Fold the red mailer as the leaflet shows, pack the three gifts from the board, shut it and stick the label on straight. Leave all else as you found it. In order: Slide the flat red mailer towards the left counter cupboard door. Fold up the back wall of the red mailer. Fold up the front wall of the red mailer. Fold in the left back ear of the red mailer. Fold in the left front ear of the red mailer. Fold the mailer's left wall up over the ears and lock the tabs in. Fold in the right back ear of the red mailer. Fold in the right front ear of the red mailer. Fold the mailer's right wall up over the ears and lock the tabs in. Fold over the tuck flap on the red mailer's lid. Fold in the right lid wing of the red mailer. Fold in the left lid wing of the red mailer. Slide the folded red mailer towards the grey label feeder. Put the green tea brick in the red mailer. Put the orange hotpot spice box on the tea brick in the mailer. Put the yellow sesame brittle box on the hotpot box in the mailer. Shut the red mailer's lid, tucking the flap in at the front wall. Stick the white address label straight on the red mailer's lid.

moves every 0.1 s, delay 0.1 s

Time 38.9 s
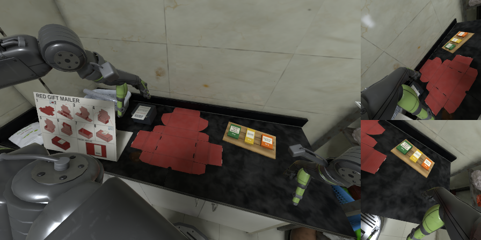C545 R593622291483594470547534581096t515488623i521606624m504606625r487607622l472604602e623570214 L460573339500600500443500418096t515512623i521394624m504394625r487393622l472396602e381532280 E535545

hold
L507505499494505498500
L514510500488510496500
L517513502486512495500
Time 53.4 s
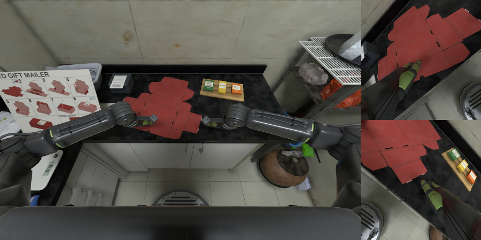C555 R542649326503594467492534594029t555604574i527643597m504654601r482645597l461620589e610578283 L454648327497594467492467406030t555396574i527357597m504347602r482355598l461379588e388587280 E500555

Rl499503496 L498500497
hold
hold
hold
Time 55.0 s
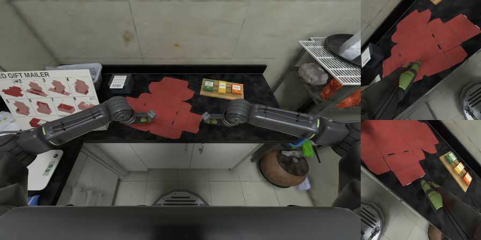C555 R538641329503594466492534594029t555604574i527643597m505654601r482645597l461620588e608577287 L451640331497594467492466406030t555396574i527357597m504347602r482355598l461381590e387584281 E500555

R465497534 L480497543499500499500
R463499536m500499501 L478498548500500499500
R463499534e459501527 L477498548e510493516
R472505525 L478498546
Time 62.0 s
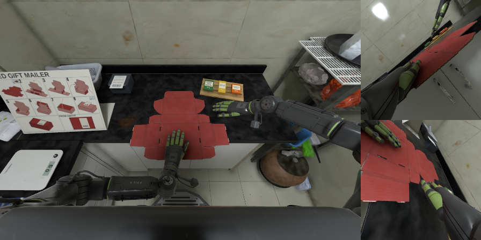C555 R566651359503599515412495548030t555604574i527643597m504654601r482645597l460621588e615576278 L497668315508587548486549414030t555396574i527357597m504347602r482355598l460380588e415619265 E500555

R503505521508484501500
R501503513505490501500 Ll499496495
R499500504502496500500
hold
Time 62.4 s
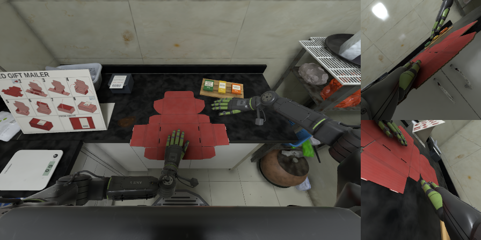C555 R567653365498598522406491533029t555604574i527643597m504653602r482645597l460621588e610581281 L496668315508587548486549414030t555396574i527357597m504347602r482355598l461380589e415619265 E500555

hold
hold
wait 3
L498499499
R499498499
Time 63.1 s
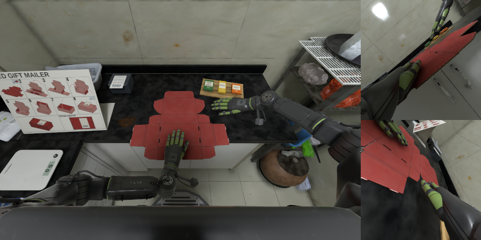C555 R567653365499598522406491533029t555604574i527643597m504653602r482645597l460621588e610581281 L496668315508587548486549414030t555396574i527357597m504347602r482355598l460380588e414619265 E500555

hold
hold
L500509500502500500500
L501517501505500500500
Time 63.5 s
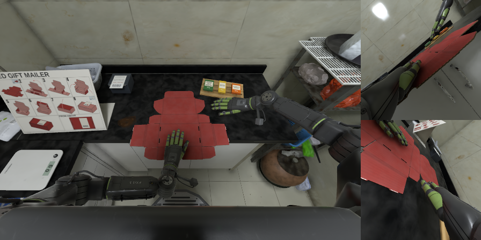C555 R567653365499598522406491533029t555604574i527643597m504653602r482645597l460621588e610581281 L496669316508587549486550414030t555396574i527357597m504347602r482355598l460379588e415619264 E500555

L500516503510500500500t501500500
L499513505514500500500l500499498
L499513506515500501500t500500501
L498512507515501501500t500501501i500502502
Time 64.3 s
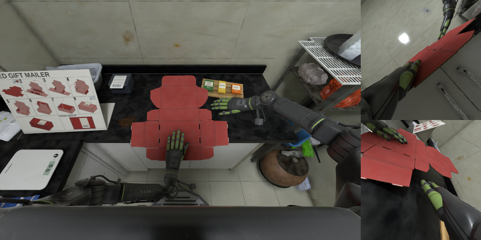C555 R564654366495597525406488531029t555604574i527643597m504653602r482645597l460621588e609582283 L497674322509559580487580442030t555395574i526355595m504345600r482354596l460377585e426624263 E500555

R465511513509491509500e475524510 Lt501502502i501502502m501503504r501503503l501500498
R462510516509490510500e468525514 Lm501503504l500500497
R460509518508489510500 Li501502503l500499496
R462508517507490509500 L498505500497500501500t501502502i500503504r500503503
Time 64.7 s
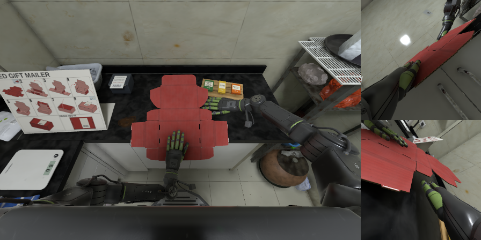C555 R548658373477591535405471514029t555604574i527643597m504653602r482645597l460621588e595593289 L497674322509559580487581442031t554396574i527355595m505345600r483354596l460377583e426624263 E500555

R475504510505494506500 L498504497490500501500t500501503i500503503m500504504r500503504l500499499
R491501503 L498502493483500501500l499498500
L498501491480500502500m500504504l499499501
Rr500499501 L498500491479500502500t502502502i500504504m500504505r500504504l500502503
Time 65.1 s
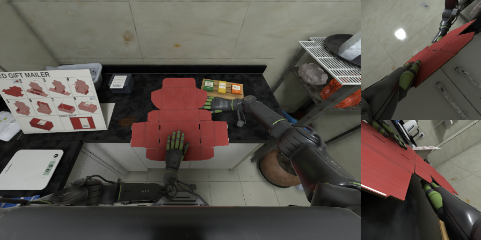C555 R541660376470588537407465507029t555604574i527643597m504653602r482645597l460621588e588595292 L497673319509572569487570429030t555396575i527356595m504345600r482354596l460374582e421622263 E500555

L498499491478500502500m500505505r500504505
R499498500r500501500 L498498490478500502500m500506506e488494505
Rm500501499r500501500 L498496490477500503500r500505506l500501501e491493508
R498496500 L498496491478500503500t501500499m500505506e493494509
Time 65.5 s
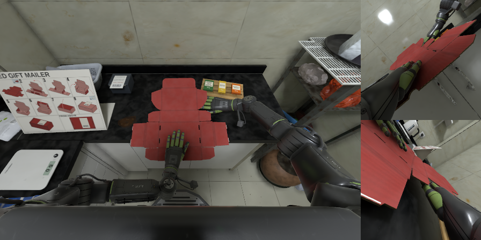C555 R541660376470588537406466507029t555604574i527643597m504653603r482646597l460621588e588595292 L497670315508587548486549414033t556398576i527355595m504344598r482353595l460377585e416620264 E500555

R490490504504501501500m500501498r500500499 L498500494484501502500t499499498i501505506
R481484506507503503500m500501498 L498505496i501505506r501506507
R479480498506502503500r500500499 Lm501507509
R481479489502500501500 Li501506507m502508510r502508508
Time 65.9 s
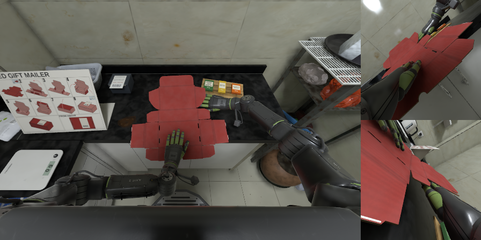C555 R536655377469584544408462507029t555604574i527642598m504654601r482645597l460621588e590596289 L496667314507591541486541410033t555397574i526355594m503342596r481352594l460377585e414619265 E500555

R483479484495496498500m500500501r500500501 Li501507508m502510512
R484481483489492496500i500502498l500499500e508478511 Li501507508m503512513r503509509
R484483482486491495500t501500499m500499501 Li501507508m503513514r503508509
R482485480485491494500 Li501507508
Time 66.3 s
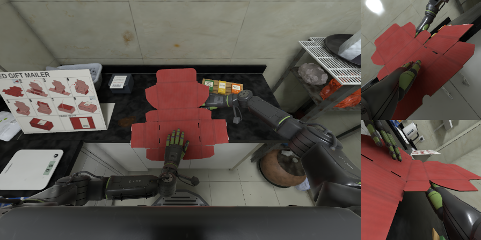C555 R530648371470590531405468504030t554604576i527644596m504654602r482645597l461619590e594589292 L497667314507590542486543411032t555397574i527356596m504343597r482354595l460377585e414619265 E500555

R482487476485492492500t503500498i500499501r500500499l499504495 Li501507507m502512513
R482489473486493491500t504500497 Li500506506m502512512r502508508
R484493471488495493500r500500499 Lm501511511r501507507
R485497470490497494500t504500498r500500501 Lm501510510r501505505
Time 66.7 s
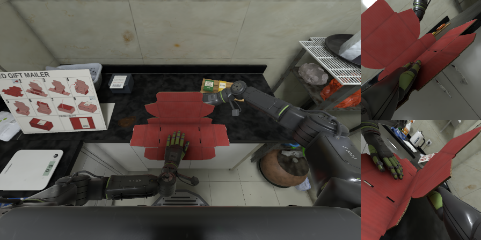C555 R523644360479597509402479500028t553605574i526643597m504653602r482645597l460620588e594582296 L497668314507591540485541410028t555397574i528358599m505349604r483358600l460377585e415619264 E500555

R487501471491498494500t503500499r500500501 Li499504504m501509509r501504505
R489504474491498495500t504499500e499494504 Li499503503r501504504
R494507479488497497500t505498500r500501499 Lm501508508r501503504
R498510483484497499500 Li499502503r500503503
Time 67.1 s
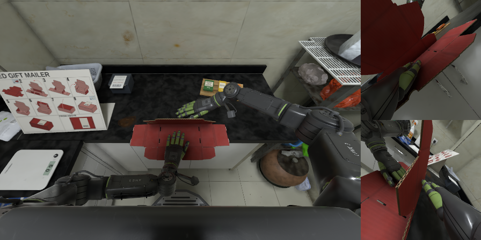C555 R519645348486599493401486500028t555605573i527643597m504653602r482645598l460621588e594580298 L497668314507592540485540410028t555397574i528358599m505348604r483357600l460377585e414619265 E500555

R499512486482497500500t505498500 Li499502503m500507508r500503503
R500513486482497500500r500501499 Li499502502r500504504
R500513486482497500500t504498501 Li499504504m500507508r500503503
R500511487484497499500 Lm500507507
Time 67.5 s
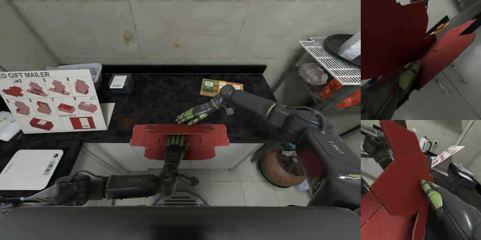C555 R519651341486593466401485500029t558604573i526643597m504653602r482647596l460621588e585585300 L497668314507592539485540410029t555397574i527357598m505347603r483356599l460377585e415619265 E500555

R500506492490498499500 Li499502502m500508508r500502502
Rt498500501 Lm501507507
Rt496501500i502498502 Lm501506506
Rt497501500 Li499501501r500501501
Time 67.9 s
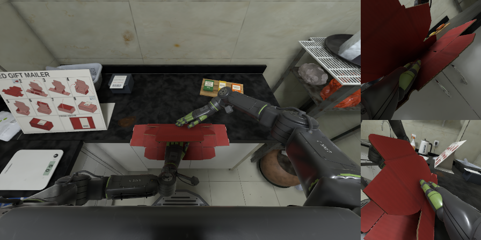C555 R519652339487589457401486500030t556604574i526645595m504653602r482647596l460621588e581586301 L497668314507592540485540410029t555397574i526358598m504348604r482357599l460377585e414619265 E500555

R500501499 Lm501506505
Ri503498503 Lm501506505r500501501
R500499500502499500500i503497503 Li500501501m501506504r501500500
R504494504508500500500i503497504 Li500501500m501505503
R508489508515502499500e526488494 Li500501501m501505503
R510486512518502499500i502497503e527486493 Lm500506505r500501501
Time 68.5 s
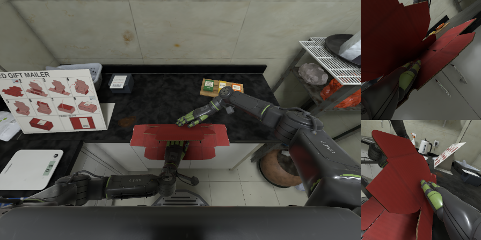C555 R521650341487594467401486500030t556604574i528644597m504654601r482647596l460621588e587584300 L497668313507592539485539409030t555397574i527356596m505346600r483355597l460377585e415619265 E500555

R510486513518502500500t499500500i501499501e524489492 Lm500503503
R510486519518503501500i499501499e519491493 Lm500503503r500502502
R511487525518505502500t499500501i498502498 Lm500503503
R513489529517505502500t502499501 Li499503504r500503503
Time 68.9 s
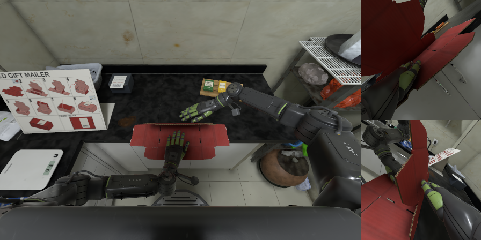C555 R526645351485599494401485501029t554604574i528643597m504654601r482647596l460621588e595580297 L497669313507592538485539409031t555397574i527355595m505346599r483354596l460377585e414619265 E500555

R515493530516505502500
R519497530515505500500t501500500 Li499504505m500507509r500503504
R524501528513505498500
R527501524512505497500t501500500 Lm500508509
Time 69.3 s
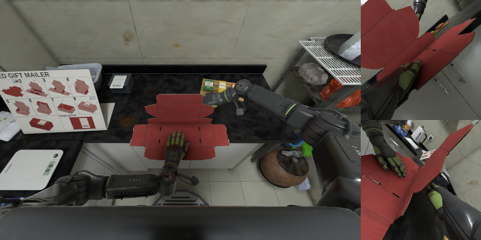C555 R534644365485597516401484505029t555604575i527644597m504654601r482647596l460621588e598580294 L497668314507592538485539409031t555397574i526356596m504346601r482355597l460377585e414619265 E500555

R529500518510505497500l500499500 Li500504504r500503504
R532495507505505497500t502499500e515492491 Lm500508509
R534489497501504498500e520487489 Li500504504m500508509
R536484490499503498500t501500500l499504495 Lr500503504
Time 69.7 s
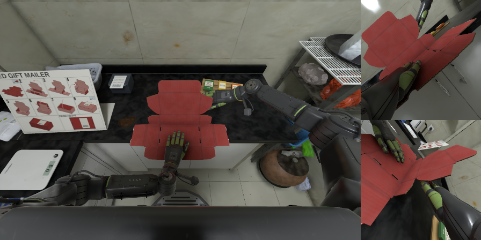C555 R548642369490596526401487510030t556604575i527644597m504654601r482647596l461618591e604578290 L497668314507592539485539409030t555397574i526357597m504347602r482355598l460377585e414619265 E500555

R536483486497503498500t499500500 Lr500504504
R536481486497504498500t499501500 Lr500505505
R533483487497503498500t500500499 Lr500502502
R520489491498502498500t501500500 Lm501507507r500501500
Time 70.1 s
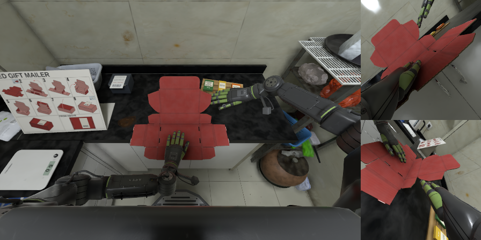C555 R564635364494597523402490516029t556604574i527644597m504654601r482647596l460620588e613572283 L496668314507592539485540409029t555397574i526357597m504347603r482357600l460377585e414619265 E500555

R506495497t499500500 Lr500501500
R499499500500500500500t499500500 Lr500501499
Li501502503
Lm501506507
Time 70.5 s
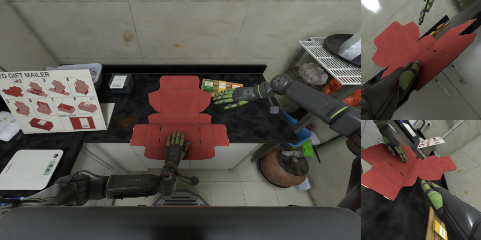C555 R566634363495597522402491516030t555604574i527644597m504654601r482647596l460620588e614572282 L497668314507592539485539409030t555397574i527357597m504347602r482356598l460377585e414619265 E500555

Lr500503502
Rt511492505i499495506m500498503r500499501 Li500502502r500503502
Rt523468521i498484516m501487512r501475519l500495505 Lm500507507r500502502
Rt514438538i498474521m501472519r504424520l506460517 Lm500508507r500501501
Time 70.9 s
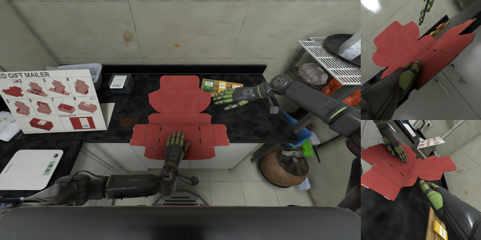C555 R566634363495597522402491516035t568594581i526637604m505649606r482640603l460619590e614572282 L497668314507592539485539409031t555397574i527356596m505346601r482356597l460377585e414619265 E500555

Rt479416544i498474518m502461518r507401483l515427499 Li500503504
Rt441416529i499481511m501471511r506427453l517431465 Li500504504r500502503
Rt450445511i499487506m501482504r503472454l505463457 Li500503503m500508508r500501502
Rt468472498l506493473 Li500502502m500507508r500502503
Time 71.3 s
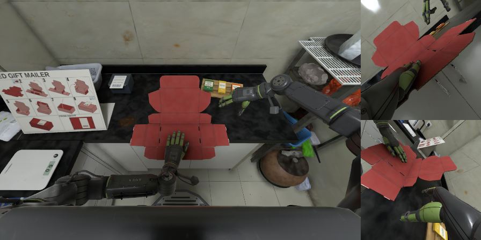C555 R566634363495597522402491516096t528497626i524609623m506610625r490540574l476538569e614572282 L496668314507592539485539409030t555397574i527356596m505346601r482356597l460377585e414619265 E500555

Rt488490497r501500492l503500492 Li500504504r501503504
R498497496t494506500i500491501m500493500l502500497 L498503496r500502503
R493488482498501500500t497516501i500485501m500488500 L496494489496502501500m500508509r500503504
R488479467497502500500t499515501i500486501m500488500 L493485480497505501500
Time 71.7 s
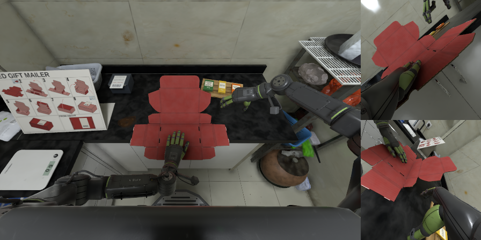C555 R565633360495598521402491517086t515497624i524596625m507600625r490540566l479539560e616571279 L496667312507592537484538409029t555397574i527358598m505348604r482357599l460377585e413619264 E500555

R486474458496503500500t500512500i500488500m500488500e520479477 L491487469498507500500i500503503r500499500
R485475458496503500500t500512500i500488500m500488500 L489493461499507500500i500498498m500501500r500497497
R483481466496502500500t500513500i500489500m500488500 L488498456500507500500i500497497m500495494e480495483
R479489474496502500500t500505500i500494500m500488500 L488500454500507500500i500497497m500493493e480494482
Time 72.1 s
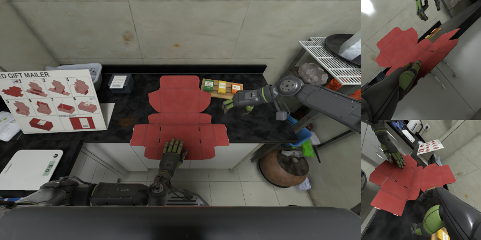C555 R559623344496599516403492522054t515513625i524581626m506584625r491540566l479539560e623563271 L492663297510593536475537411027t555397574i527358598m505352607r482357600l460377585e404616259 E500555

R472498484496502500500t500503500i500495500m500495500 L488500455500508500500m500495495r500501500e481494481
R464505490497502500500t500502500i500496500m500495500 L488500455500508500500r500497496e482493480
R457510493496502500500t500503500m500497500 L488502458500507500500e484493482
R453511494496503500500t500509499i500495499m500495499r499501499l500501499 L490506464500506500500e488494485
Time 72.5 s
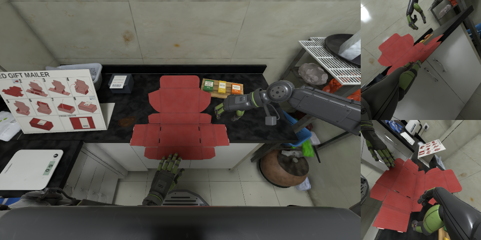C555 R545624339496599511403494525043t515517625i524575626m506576625r491540566l479539560e620564276 L487664278514593535465537414030t555397574i527357597m505347602r483358602l460377585e397614250 E500555

R452513494496503500500t500501500i500499500m500499500r499500500 L493515475500504500500e495498490
R453514495497503500500t500499500i500501500 L497523487r500501500e502503495
R455518498497503500500r500500501 L499524499r500497496
R457522500496503500500 L500521509
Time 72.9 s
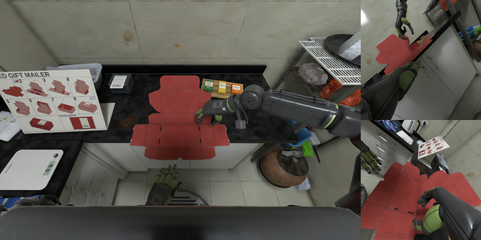C555 R524631337497600506405496530041t515519624i524575625m506575625r490540566l479540559e611569288 L486672271515593534462537416030t555397574i527357597m505347602r483360603l460377585e397614248 E500555

R460527503496503500500 L500512522r499495494
R465528504497503500500 L499503531
R478518502 L499499523
R492505500500500500500
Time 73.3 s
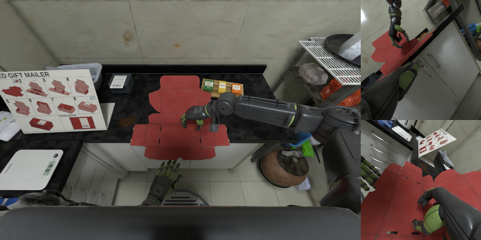C555 R510642338497600501406497533041t515519624i524575625m506575625r490540566l479540559e599576295 L486675281515593534462537415030t555397574i527357597m505347602r482358601l460377585e397613251 E500555

Lr500501500
hold
Lr500497496
hold
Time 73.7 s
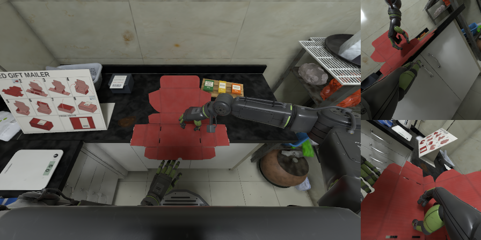C555 R510642338498600501406497533041t515519624i524575625m506575625r490540566l479540559e599576296 L486675281515593534462537416030t555397574i527357597m505347602r483360604l460377585e397613252 E500555

hold
R500502499
R500514499
R500526499
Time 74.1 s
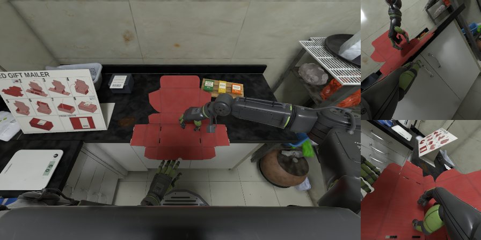C555 R510645338498600501406497533041t515519624i524575625m506575625r490540566l479540559e599578295 L486675281515593534462537416030t555397574i527357597m505347602r483359602l460377585e397613252 E500555

R500524499
R500515499
R500510500
R501510499
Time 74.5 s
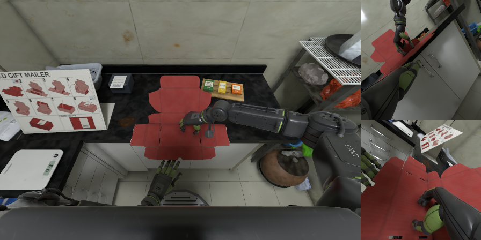C555 R510651339497600501406497533043t516517624i524575625m506575625r490540566l479540559e597581295 L486675281515593534462537416030t555397574i527357597m505347602r483358602l460377585e397613252 E500555

R501511498
Rt499502500
hold
Rt499503500
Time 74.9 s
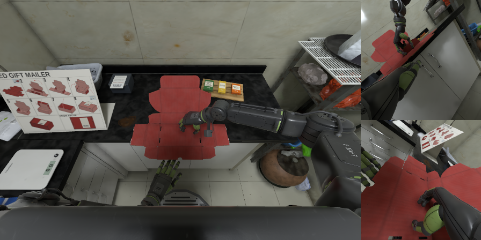C555 R510652339498600501406498533043t516517624i524575625m506575625r490540566l479540559e596581296 L486675281515593534462537416030t555397574i527357597m505347602r483358602l460377585e397613252 E500555

hold
hold
Rt499504501 L500500501
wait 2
Rt498504500
hold
Rt498505500
L502494502e500498505
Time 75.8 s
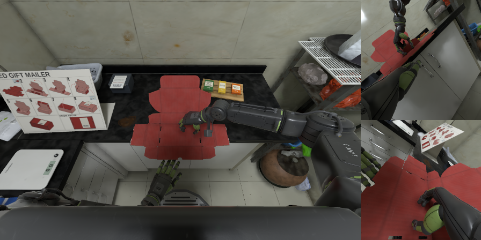C555 R510652339499600501406499533042t515517625i524575625m506575625r490540566l479540559e596581296 L486676281515593534462537416030t555397574i527357597m505347602r483358602l460377585e397613253 E500555

L505483504499501500500e499497508
L509476504498501501500e500498508
L513475504496500502500m500499499
L517475504496500501500
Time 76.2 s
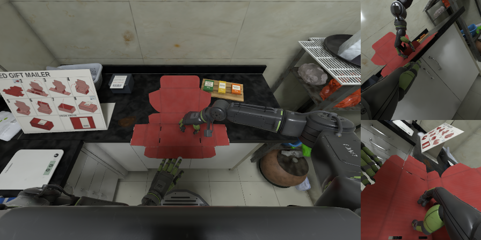C555 R510652339499600501406499533042t515517625i524575625m506575625r490540566l479540559e596581296 L489668282514594531461534414028t555397574i527357597m504350606r483358602l460378586e398613256 E500555

R502511498500500502500t498506500 L518475506496501501500
L516474510496501502500m501496495
L513474514496500503500m500496495l501497497
L509476519496500502500r500496494l501497497e510499521
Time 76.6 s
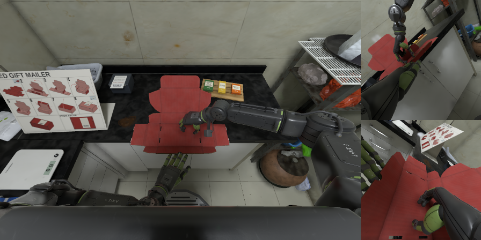C555 R510652339499600501406498534041t515518625i524575625m506575625r490540566l479540559e596581296 L495658285511597523460526412028t555397574i527357597m504351607r483360604l460378586e403615260 E500555

Rt499505499 L505480524496501502500m501493492r500494492
L502486527496501502500m501492491r500493491l500501500
L501492528497500502500m501491490r500494491
Rt502502500 L500498528496500502500r499495492
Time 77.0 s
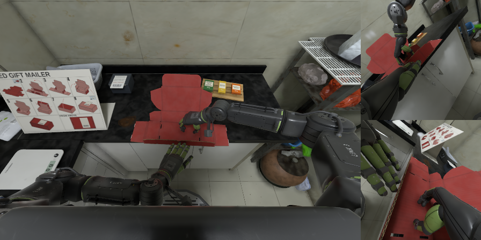C555 R510652339498600501406498534039t513520624i524575625m506575625r490540566l479540559e596581296 L496653294508598517459519411029t555397574i527357597m505349605r483357600l461378585e405613269 E500555

L500502527495500502500m500492491r500500499
Rt503501501 L499504521496500502500m498494492l500500501
L499503511m497497496r500501500
Rt503501501 L499501505m497498497r499496495l499500500
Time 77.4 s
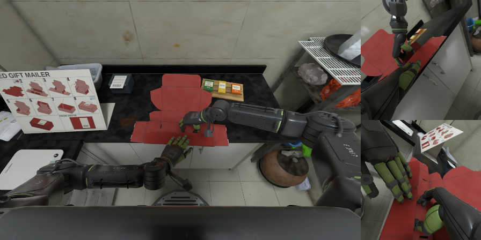C555 R510652339498600501406498533039t514520624i524575625m506575625r490540566l479540559e596581296 L496654302506599512458514410032t555397574i527357597m506343597r484360603l461377585e406611273 E500555

Rt503501501
Rt503500501 Lm498500500r498494492
Lm498501501
Rt504499501 Lm498502502r498496493
L498500494501499500500m498503503r498496493l501500500e498500498
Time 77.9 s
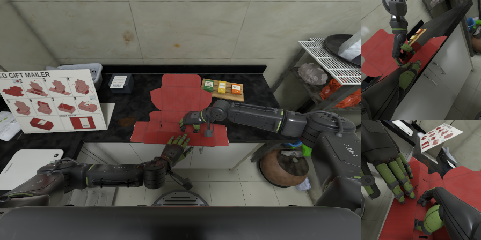C555 R510652339498600501406498533040t514520624i524575625m506575625r490540566l479540559e596581296 L496654302506599513458514411032t555397574i527357597m504342596r483357600l460377585e406611273 E500555

L495499479504499498500m499502501r499497493e494503488
Rt504499501 L495501468504499497500m499501501r500500498
Rt503499501 L497505464502497496500m499501501r501501500
L496506469500496496500m499501502r501501502
